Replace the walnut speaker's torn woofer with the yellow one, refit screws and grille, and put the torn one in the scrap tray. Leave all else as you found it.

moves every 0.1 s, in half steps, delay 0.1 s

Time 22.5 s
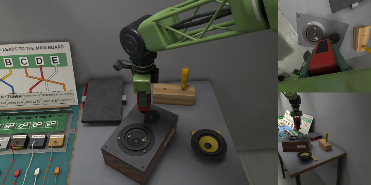C546 R498646378501600499509501600042e573527312

hold
hold
R501514502
hold
hold
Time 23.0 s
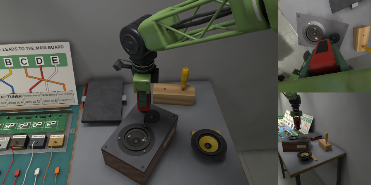C546 R498645378501600499509500600042e573527312

R499514503
hold
hold
R501514502
hold
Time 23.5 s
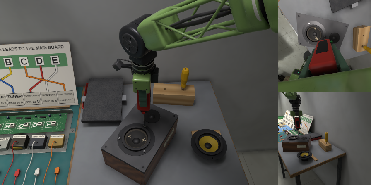C546 R498645378501600499509501600042e573527312

hold
hold
hold
hold
hold
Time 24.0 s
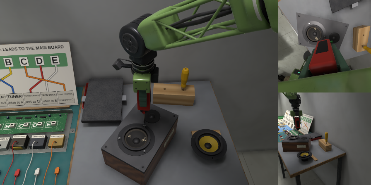C546 R498645378501600499509501600042e573527312

R500514500
hold
hold
hold
hold
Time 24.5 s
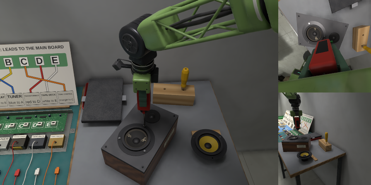C546 R498645378501600500509500600042e574527312

hold
R501510502
R501490502
R501468497
R501450472
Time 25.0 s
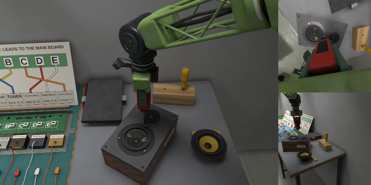C546 R498643379501600500509500600042e574527311

R501452444
R500472422
R500492413
R501508415
R500518427
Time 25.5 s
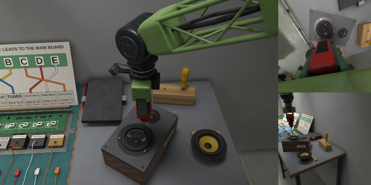C546 R498636360502600500509499600042e579521300

R499528457
R499532487
R500522500
hold
hold
